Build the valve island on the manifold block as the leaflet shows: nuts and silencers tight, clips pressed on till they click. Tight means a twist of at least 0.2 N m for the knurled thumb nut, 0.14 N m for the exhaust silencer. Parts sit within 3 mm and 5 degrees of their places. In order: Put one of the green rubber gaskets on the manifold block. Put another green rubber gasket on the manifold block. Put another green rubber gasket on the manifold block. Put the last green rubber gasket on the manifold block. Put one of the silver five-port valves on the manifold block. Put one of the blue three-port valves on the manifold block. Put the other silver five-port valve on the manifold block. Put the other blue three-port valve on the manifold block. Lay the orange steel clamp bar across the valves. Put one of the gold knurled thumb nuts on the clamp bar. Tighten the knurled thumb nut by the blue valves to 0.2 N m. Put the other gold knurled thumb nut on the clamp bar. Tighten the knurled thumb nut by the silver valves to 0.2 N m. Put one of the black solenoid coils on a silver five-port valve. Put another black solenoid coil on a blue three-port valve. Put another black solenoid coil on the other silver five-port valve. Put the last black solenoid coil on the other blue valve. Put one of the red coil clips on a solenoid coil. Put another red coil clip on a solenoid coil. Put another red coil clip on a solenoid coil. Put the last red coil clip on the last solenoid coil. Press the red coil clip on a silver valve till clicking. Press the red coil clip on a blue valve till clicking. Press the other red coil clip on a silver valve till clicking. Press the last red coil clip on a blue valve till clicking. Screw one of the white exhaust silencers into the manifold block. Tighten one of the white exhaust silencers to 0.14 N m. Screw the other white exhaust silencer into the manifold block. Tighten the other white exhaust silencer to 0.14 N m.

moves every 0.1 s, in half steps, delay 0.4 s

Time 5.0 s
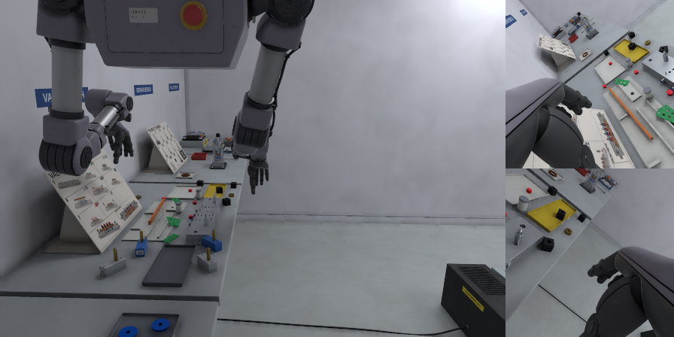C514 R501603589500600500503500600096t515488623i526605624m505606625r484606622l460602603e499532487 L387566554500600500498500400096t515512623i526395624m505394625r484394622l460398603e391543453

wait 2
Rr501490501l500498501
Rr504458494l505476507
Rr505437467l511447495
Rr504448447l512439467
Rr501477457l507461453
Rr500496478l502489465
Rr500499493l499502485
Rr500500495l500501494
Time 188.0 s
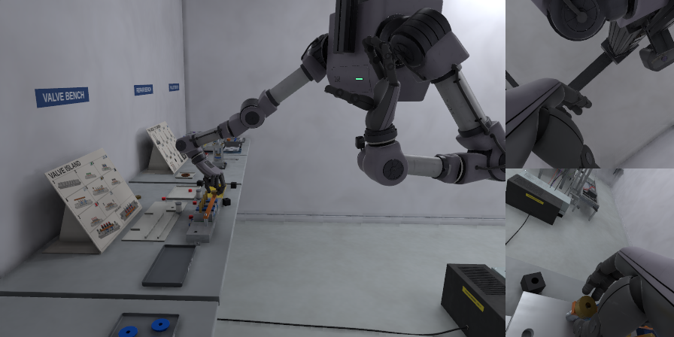C514 R460615613500600500593500463033t515523624i523571625m505571625r489540566l473538560e499531590 L548493436422438496438578496096t515512623i526395624m505394625r484394622l460398603e645546460

R500500500501532502500t500503501i500500499m500495500
R498500501501558502500t501502499i500498499m500499499
R499500503501582502500t501508498i500495499m500496498r500500498l500500498
R499500503499598503500t502514495i499492498m500494496r500500497
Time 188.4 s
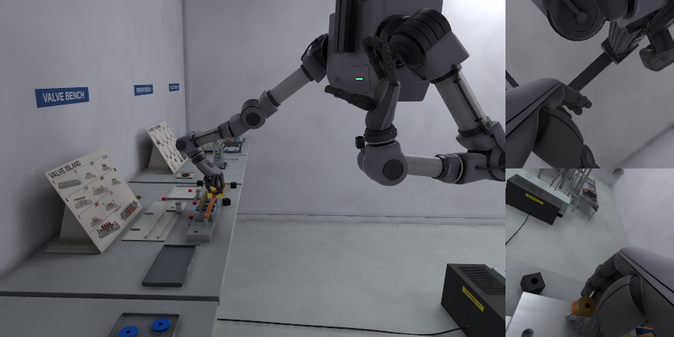C514 R460615613500600501593500463023t515527624i522565626m505565625r489540566l473538560e500531591 L548493436422438496438578496096t515512623i526395624m505394625r484394622l460398603e645546460

R499500503499604503500i499490497m500492496l500500497
R499500503499606503500t502514496m500491497r500500497
R498498501497604504500t502513497r500500497l500500498
R499498503497604504500i499491498m500492498l500500498
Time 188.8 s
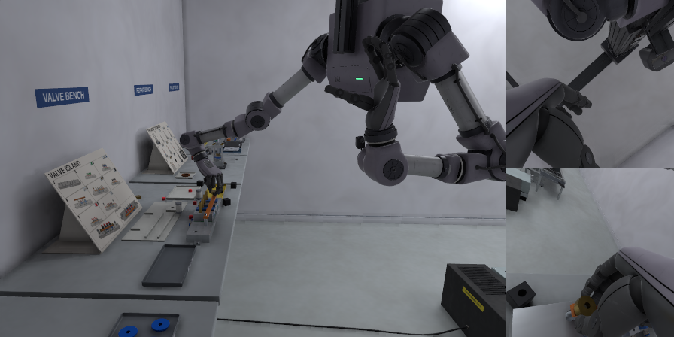C514 R460615613500600502570501429021t515528624i522565625m505564625r489540566l473538559e507535599 L548493436422438496438578496096t515512623i526395624m505394625r484394622l460398603e645546460

R499498503497606504500r500500497l500500498
R499498503499606503500
R501500502499596503500t501514496r500501497l500501498
R501500502500590504500
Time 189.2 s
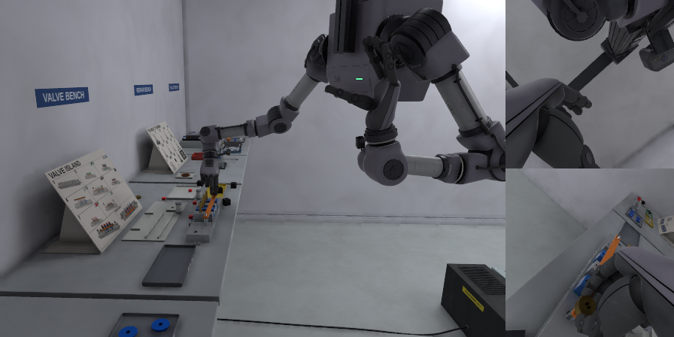C514 R460615613501600503499503400019t515529624i522564625m505563625r489540562l473538556e530539619 L548493436422438496438578496096t515512623i526395624m505394625r484394622l460398603e645546460

R500500500500588504500
R500498500500588504500r500501498l500501498
R500498500502590504500
R498500501501596502500
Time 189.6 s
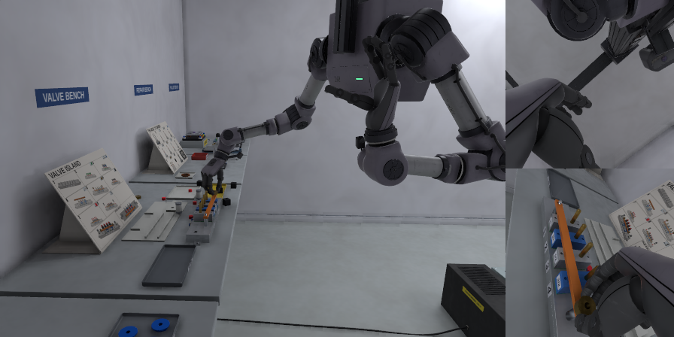C514 R460615613502600501429502429019t515529624i522563625m505563625r488541559l473538554e550537630 L548493436422438496438578496096t515512623i526395624m505394625r484394622l460398603e645546460

R498498501501604502500
R498498501504606503500
R498498501504604503500
R498498501503606501500
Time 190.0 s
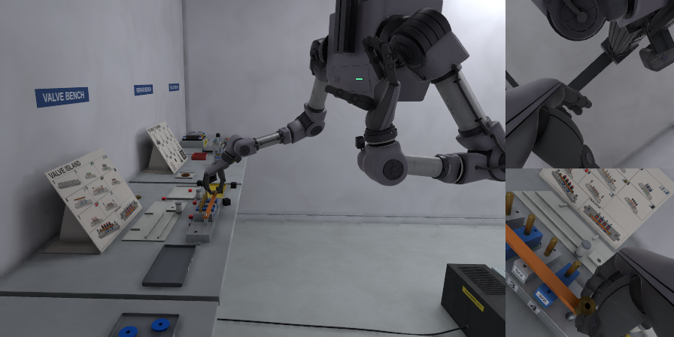C514 R460615613501600500401501489019t515529624i522563626m505563626r488542556l472539552e562545623 L548493436422438496438578496096t515512623i526395624m505394625r484394622l460398603e645546460

R498498501503608501500
R498498501502606499500
R500498500502604499500
R500498500504606498500
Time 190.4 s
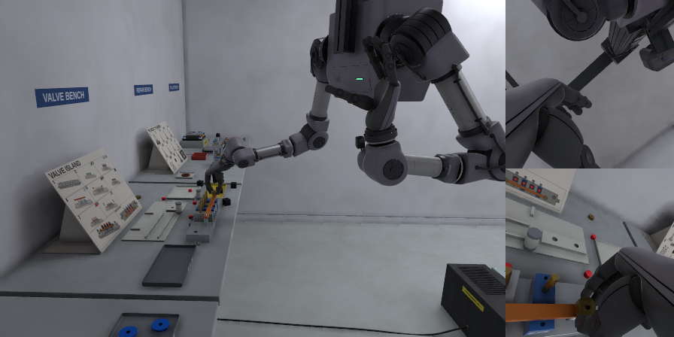C514 R460615613500600500421500562019t515529624i522563626m505563626r488542556l472540551e561555606 L548493436422438496438578496096t515512623i526395624m505394625r484394622l460398603e645546460

R500498500504604498500
R498498501502606499500
R500498500500608500500
R500498500500608500500
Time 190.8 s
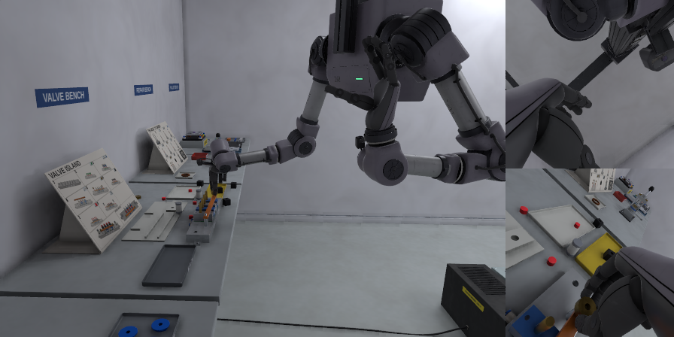C514 R460615613499600499491501600019t514528624i522563625m505562626r488542556l472540551e545558590 L548493436422438496438578496096t515512623i526395624m505394625r484394622l460398603e645546460

R500498500499598498500
R500496500499580498500
R499496498499558498500
R500496500499532498500i500493498r500501500l500501499
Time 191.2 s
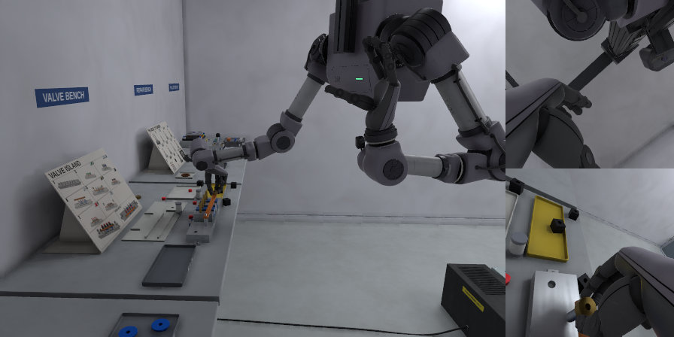C514 R460615613499600501565500576019t514529624i522563625m505562626r488542556l472540551e523552584 L548493436422438496438578496096t515512623i526395624m505394625r484394622l460398603e645546460

Rt501510497i500495498m500495497
hold
hold
R497498499t501508498i500497499m500496498
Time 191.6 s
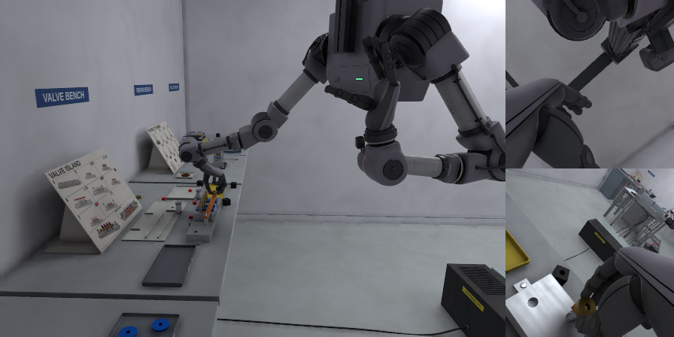C514 R460615613500600501597500525019t514529624i522563625m505562626r488542556l472540551e509542585 L548493436422438496438578496096t515512623i526395624m505394625r484394622l460398603e645546460

Rt500502500i500499500m500499500
R498498501500498500500t500499500i500501500m500500501
R500498500500490500500m500501500
R500498500500468500500t500499500i500501500
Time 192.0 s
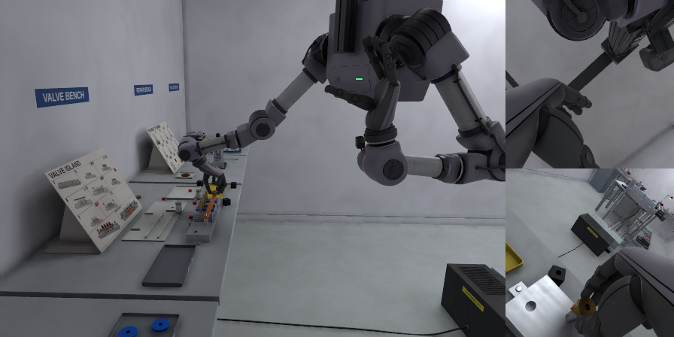C514 R460615613500600500598500521020t514528624i522563625m505563625r488543556l472540550e508541586 L548493436422438496438578496096t515512623i526395624m505394625r484394622l460398603e645546460

R500500500500442500500t500499500m500501499
R500502500500418500500t500496500i500503500m500503500
R500502500500402500500t501495500i501507500m500508500r500498504l500498503
R502502499502398499500t501496500r500497506l501497505
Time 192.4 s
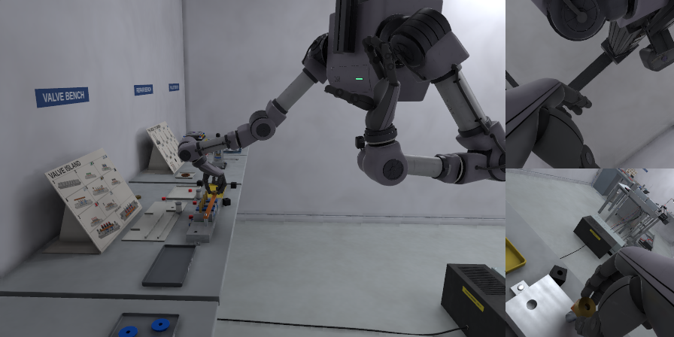C514 R460615613500600500596500528023t514527624i522565625m505564626r488543556l472540550e509541585 L548493436422438496438578496096t515512623i526395624m505394625r484394622l460398603e645546460

R502502499502394499500t501499500i500504500m500504500r500497507l501498506
R500502500500396500500r500499506l500499505
R501500502499396503500r500500504l500500504
R501500502499396503500
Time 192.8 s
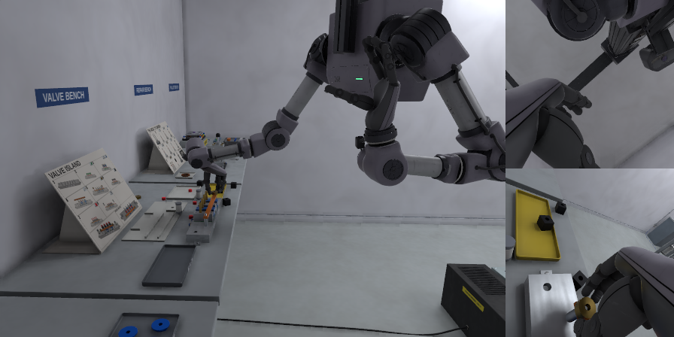C514 R460615613500600500560500580032t514523624i522569625m505570625r488542558l472539552e521551584 L548493436422438496438578496096t515512623i526395624m505394625r484394622l460398603e645546460

R501500502500394500500r500500501
R500500500500394500500r500500501l500500501
R498500501498394501500
R500500500496394502500
